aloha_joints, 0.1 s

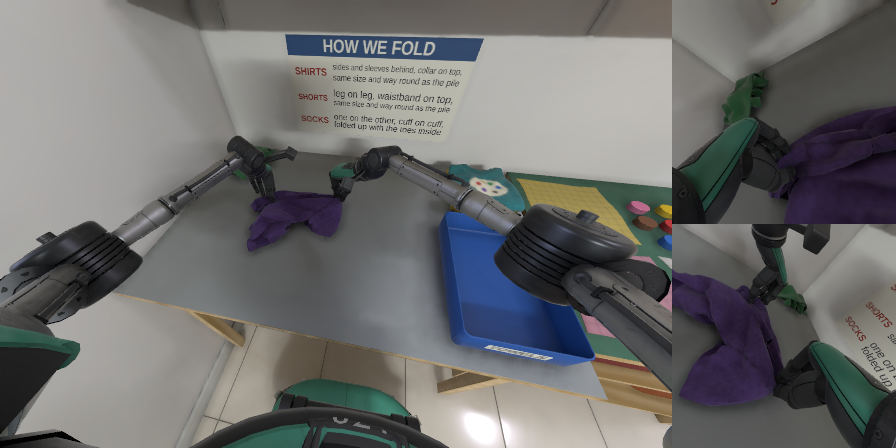R joints 75 6 -78 49 81 -41 -20, 638 86 61, 8 8 -99, 57 82 11, 0, tips 15 37 125, 21 50 126, 3 48 126, -13 47 122, -28 49 110. L joints 56 40 -50 73 36 -69 49, 634 307 42, -9 -4 -99, -92 -38 10, 15, tips 15 -31 125, 21 -61 126, 4 -61 126, -13 -63 122, -27 -65 109. Torso joints 257. Base. Head 9 43. Camera 129 13 527, 64 11 -76, 15 -99 -2
[0.982, 0.695, -0.881, 1.274, 0.623, -1.211, 0.856, 0.16, 0.015, -0.031, 0.125, 0.021, -0.061, 0.126, 0.004, -0.061, 0.126, -0.013, -0.063, 0.122, -0.027, -0.065, 0.109, 1.307, 0.102, -1.365, 0.853, 1.407, -0.712, -0.346, 0.00, 0.015, 0.037, 0.125, 0.021, 0.050, 0.126, 0.003, 0.048, 0.126, -0.013, 0.047, 0.122, -0.028, 0.049, 0.110, 0.257, 0.000, 0.000, 0.000, 0.151, 0.751]

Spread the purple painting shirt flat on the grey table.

[0.982, 0.695, -0.881, 1.274, 0.623, -1.210, 0.856, 0.06, 0.015, -0.036, 0.125, 0.021, -0.055, 0.126, 0.004, -0.055, 0.126, -0.013, -0.058, 0.122, -0.027, -0.060, 0.109, 1.307, 0.102, -1.365, 0.853, 1.407, -0.712, -0.347, 0.00, 0.019, 0.073, 0.108, 0.019, 0.030, 0.116, 0.005, 0.039, 0.120, -0.013, 0.047, 0.122, -0.028, 0.049, 0.110, 0.257, 0.000, 0.000, 0.000, 0.149, 0.750]
